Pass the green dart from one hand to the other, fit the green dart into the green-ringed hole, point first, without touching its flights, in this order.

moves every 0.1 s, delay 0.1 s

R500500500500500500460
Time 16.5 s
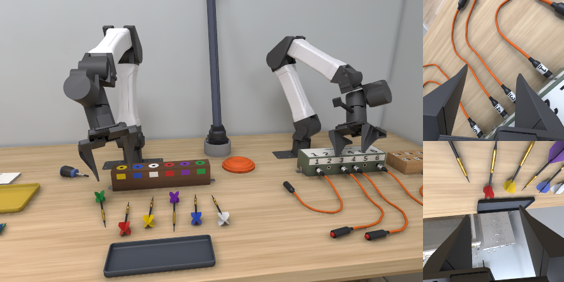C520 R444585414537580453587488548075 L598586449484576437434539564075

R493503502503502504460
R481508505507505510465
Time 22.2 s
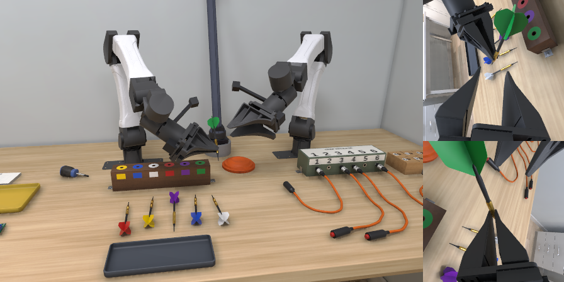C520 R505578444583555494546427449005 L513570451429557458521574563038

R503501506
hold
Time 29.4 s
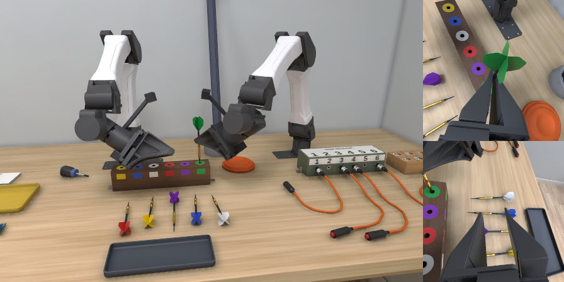C520 R476576430585550483509455411033 L491578459428558538542493590004

L500524493
L501530494
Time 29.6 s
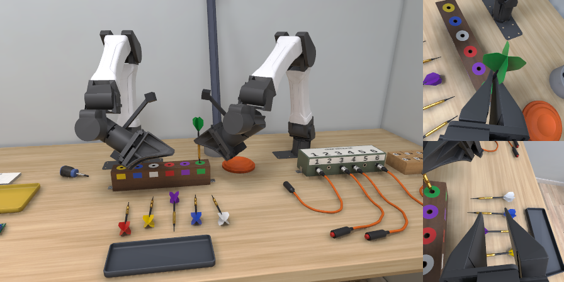C520 R476576430585550483509455411033 L491579459428558538542494590004

L502533495498500502500
L503535495497500499500
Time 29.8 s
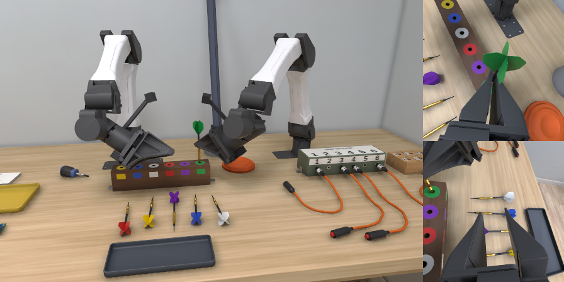C520 R476576430585550483509455411033 L491581458427558537542494591004

L504532497498500498500
L505529499499500497500
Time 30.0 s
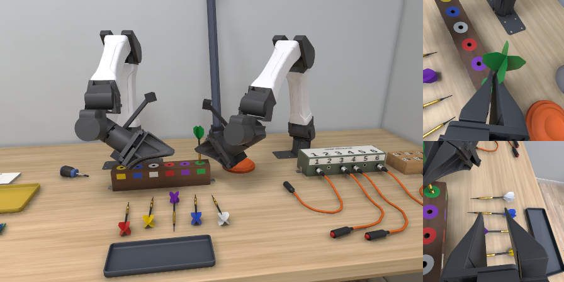C520 R476576430585550483509455411033 L491586458427557538542494591004

L505524499500500496500
L505520499
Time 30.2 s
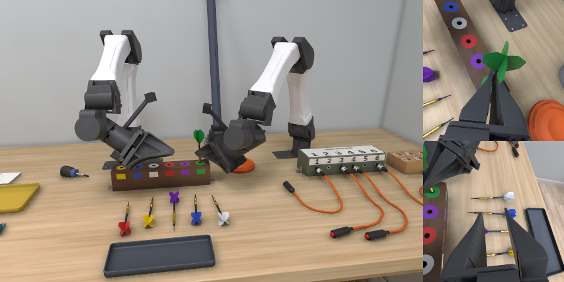C520 R476576430585550483509455411033 L491588458427558538542494591004

hold
hold
L503514499500500497500
